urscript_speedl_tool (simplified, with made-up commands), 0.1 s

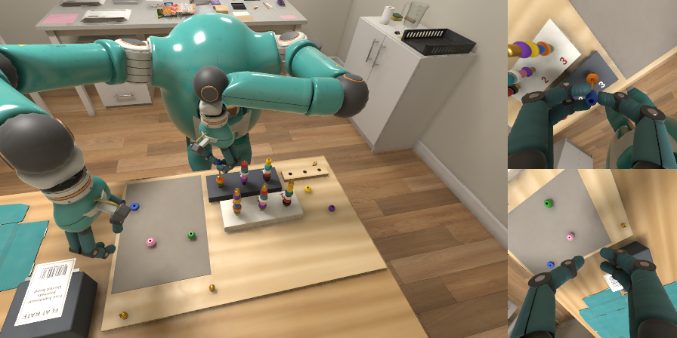R -250 449 226, 0 100 0, -23 0 -97, 22, tips 0 -21 146, 12 19 147, -12 19 147. L -69 498 464, 2 100 -1, -86 2 51, 6, tips 0 14 129, 12 -10 131, -12 -8 130. Base. Camera 622, 4 74 67, 100 -5 0

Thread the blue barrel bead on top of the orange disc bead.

right: speedl(in_tool([0.000, 0.000, 0.000, 0.00, 0.00, 0.00]), a=5)
right: rq_move(209)
right: set_thumb([0.000, 0.000, 0.000])
right: set_index([0.000, 0.000, 0.000])
right: set_middle([0.000, 0.000, 0.000])
left: speedl(in_tool([0.000, 0.001, 0.089, 0.00, 0.00, 0.00]), a=5)
left: rq_move(251)
left: set_thumb([0.000, 0.000, 0.000])
left: set_index([0.000, 0.000, 0.000])
left: set_middle([0.000, 0.000, 0.000])
set_base([0.000, 0.000, 0.00])
